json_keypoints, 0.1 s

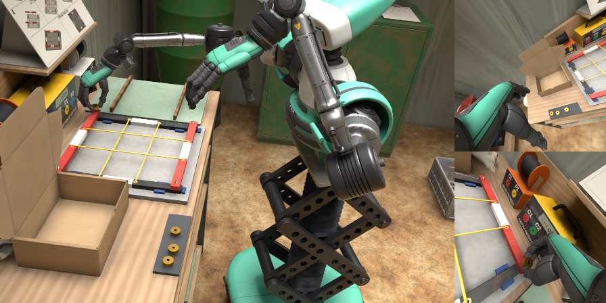R 700 -280 929, 1 0 -100, 94 34 1, 17, tips 15 32 124, 24 63 125, 6 64 125, -10 43 56, -22 42 51. L 413 323 1268, 0 0 -100, -100 0 0, 96, tips 15 12 123, 21 -106 124, 4 -106 125, -13 -107 122, -28 -104 102. Base. Camera 589 1151 1701, -20 -81 -55, -98 18 9
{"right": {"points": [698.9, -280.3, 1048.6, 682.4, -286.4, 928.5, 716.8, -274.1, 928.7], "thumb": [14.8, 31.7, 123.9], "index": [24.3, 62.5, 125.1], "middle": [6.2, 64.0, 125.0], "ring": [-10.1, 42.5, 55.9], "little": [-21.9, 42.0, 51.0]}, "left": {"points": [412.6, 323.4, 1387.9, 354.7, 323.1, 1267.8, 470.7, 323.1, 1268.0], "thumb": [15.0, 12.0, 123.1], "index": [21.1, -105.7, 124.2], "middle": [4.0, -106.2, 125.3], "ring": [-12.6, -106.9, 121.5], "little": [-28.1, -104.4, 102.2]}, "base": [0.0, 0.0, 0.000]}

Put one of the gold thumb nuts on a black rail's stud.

{"right": {"points": [698.2, -280.0, 1046.2, 688.7, -283.6, 926.1, 709.0, -276.4, 926.2], "thumb": [15.3, 43.4, 120.2], "index": [22.5, 57.1, 123.0], "middle": [5.8, 58.0, 122.3], "ring": [-10.2, 42.8, 55.8], "little": [-21.4, 41.4, 51.6]}, "left": {"points": [412.5, 323.6, 1387.9, 354.7, 323.2, 1267.8, 470.7, 323.3, 1268.0]}, "base": [0.1, -0.1, 0.000]}
